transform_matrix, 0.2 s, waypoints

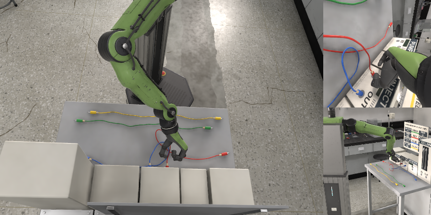R 330 -612 72, 6 -76 -65, 87 36 -34, 14, tips 17 26 106, 17 68 107, 6 43 74, -10 40 66. Base. Camera 355 -887 1008, -16 44 -88, 87 49 9
matrix: -0.497 0.866 0.062 0.330 0.537 0.363 -0.761 -0.612 -0.681 -0.345 -0.646 0.072; gripper: 0.014; thumb: 0.017 0.026 0.106; index: 0.017 0.068 0.107; middle: 0.006 0.043 0.074; ring: -0.010 0.040 0.066
base: 0.000 0.000 0.000

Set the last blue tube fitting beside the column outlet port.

matrix: -0.406 0.912 -0.057 0.323 0.562 0.200 -0.802 -0.602 -0.721 -0.358 -0.594 0.092; gripper: 0.015; thumb: 0.017 0.025 0.106; index: 0.017 0.068 0.108; middle: 0.006 0.044 0.073
